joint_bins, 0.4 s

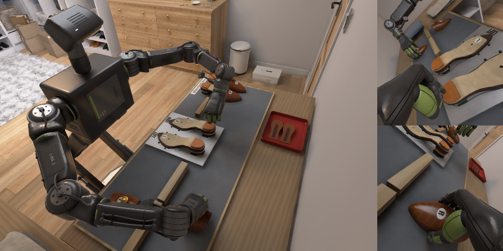R joints 78 34 -78 55 115 -78 -75, 576 -191 31, 0 0 -100, -2 100 0, 73, tips 17 5 125, 21 93 127, 4 94 125, -13 93 122, -27 93 108. L joints 85 54 -81 92 117 -73 -57, 473 201 103, 1 0 -100, 2 100 0, 0, tips 21 -44 81, 17 -48 125, 6 -43 74, -10 -40 67, -22 -39 60. Torso joints 330. Base. Camera 757 -474 775, -37 62 -69, 88 47 -5

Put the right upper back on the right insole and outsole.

129 128 128 128 128 127 129 154 127 129 128 128 128 128 128 128 128 128 128 128 128 128 128 128 128 128 128 128 128 128 0 128 128 128 128 128 128 128 128 128 128 128 128 128 128 128 128 128 128 128
